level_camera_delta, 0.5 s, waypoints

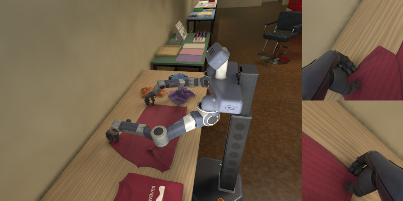R -94 965 1451, 0 100 0, -96 0 30, 27, tips 15 25 125, 21 66 125, 4 67 125, -13 66 122, -28 69 110. L -343 964 1022, 0 100 0, 64 0 -77, 24, tips 15 -27 125, 21 -66 126, 4 -66 125, -12 -65 122, -27 -69 109. Base. Camera 1801, -5 54 84, 100 9 0

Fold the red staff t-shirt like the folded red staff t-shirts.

R506504498500500500473t503533488i499482494m500488497r500492500l500491500 L504504494500500499476t501481494i499511497m500505499r500506500l500507500 B500500500
